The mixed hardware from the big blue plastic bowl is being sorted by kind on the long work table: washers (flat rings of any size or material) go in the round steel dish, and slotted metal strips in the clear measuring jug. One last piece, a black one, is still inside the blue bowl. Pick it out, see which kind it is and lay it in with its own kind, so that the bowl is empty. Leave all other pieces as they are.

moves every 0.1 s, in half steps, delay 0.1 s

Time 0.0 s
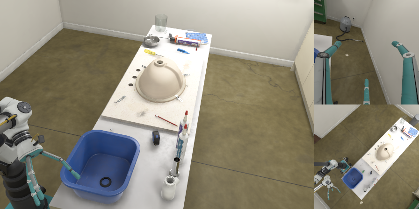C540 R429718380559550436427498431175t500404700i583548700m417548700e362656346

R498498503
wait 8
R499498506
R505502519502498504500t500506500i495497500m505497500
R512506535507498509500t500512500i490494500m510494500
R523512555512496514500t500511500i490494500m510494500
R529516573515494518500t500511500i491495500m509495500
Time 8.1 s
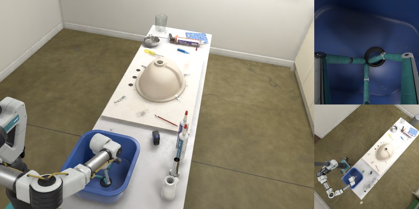C540 R456812456500600500449500414009t500490666i510506667m491505667e425712377

R499476502
R499462502t500501500e497478498
R499448502i496498498m502500499e495470497
R499438502e493464496
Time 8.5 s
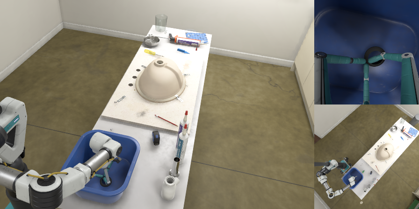C540 R456809456500600500449500414007t500490666i510506667m492504667e425711377

R499428502
R498418503
R498406503
R498398503
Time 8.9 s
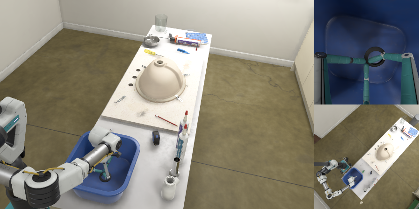C540 R456798456500600500449500414008t500490666i510506667m492504667e424704376

R499388502
R500382500
R507378500500498496500
R518380497500494488500e475436492
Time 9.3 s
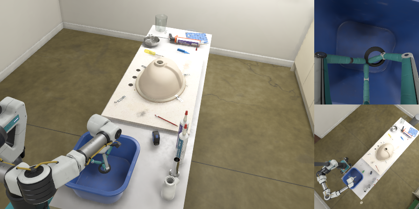C540 R456780456500600500449500414008t500490666i510506667m491504667e421695375

R530390492501490479500m502501500
R541404490501486470500
R548424486503484467500
R553442485503484464500
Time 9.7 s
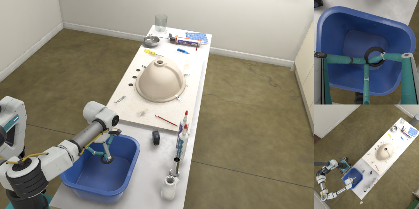C540 R462761455511599501453506412008t500490666i510506667m491504667e417684373

R550456486503486464500
R549468487503486464500
R547476488503486467500
R544482489502486469500
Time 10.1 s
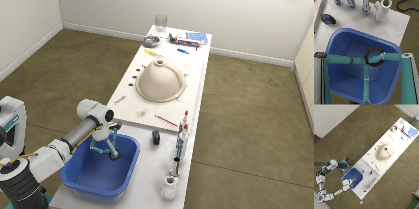C540 R472752452531595505464517408008t500490666i510506668m491504667e412681368

R538486490502488473500
R530488492503490476500
R526488495502492480500
R522490494502494485500i496497497m502501499
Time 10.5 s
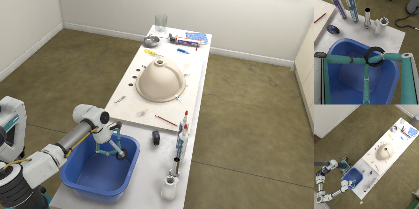C540 R480749450545589510474524406008t500490666i510506668m491504667e409682363

R515492498500496488500
hold
hold
hold
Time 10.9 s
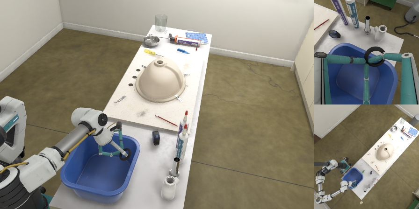C540 R484748449551585512479526406008t500490666i510506667m491504667e408682361

hold
Ri495496497m503501500 B498503500
B492512500
Rt500501499 B484524500
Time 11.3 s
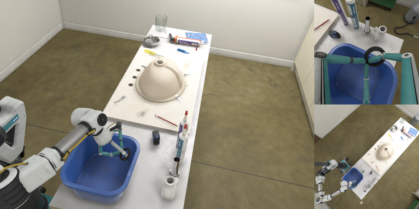C540 R484748450552585512479526406008t500490666i510506667m492504667e408682362

Ri496497497 B476536500
B471544500
Ri495497497 B468548500
Ri494496496 B468547500
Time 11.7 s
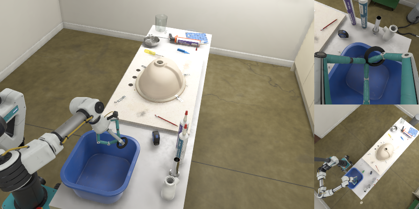C540 R478748469552585512479526406008t500490666i510506667m492504667e404682380

Rm503501499 B470543500
B475535500
Ri495497497 B482524500
B491512500
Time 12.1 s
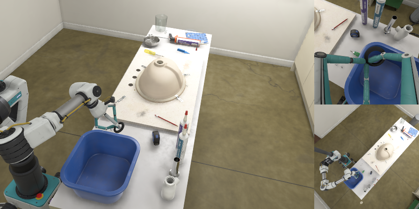C540 R472748491552585511479526406008t500490666i510506667m492504667e397682400

B498504500
Ri494496496 B500504500
R496498495502498501500 B500508501
B501514502
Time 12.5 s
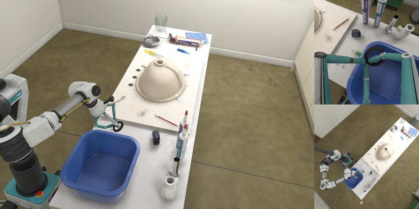C540 R471748491552585512479527406008t500490666i510506667m492504667e395682403

B501519503
B500523504
B500526505
B500529505
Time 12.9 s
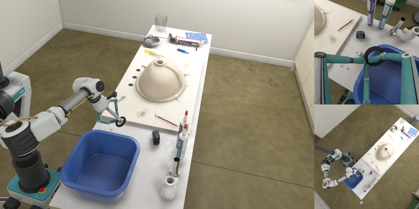C540 R474748504551585513481526406008t500490666i510506667m492504667e400682415

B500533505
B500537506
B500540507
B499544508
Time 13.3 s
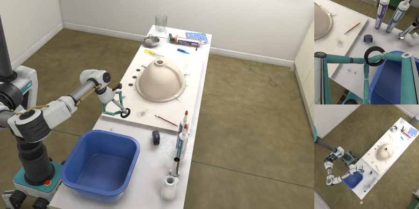C540 R479748522551585514482526405008t500490666i510506667m492504667e407682432

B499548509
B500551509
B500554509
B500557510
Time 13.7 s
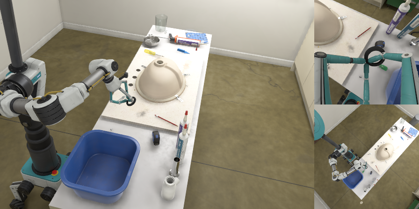C540 R484748544550585515485526405008t500490666i510506667m492504667e413682449

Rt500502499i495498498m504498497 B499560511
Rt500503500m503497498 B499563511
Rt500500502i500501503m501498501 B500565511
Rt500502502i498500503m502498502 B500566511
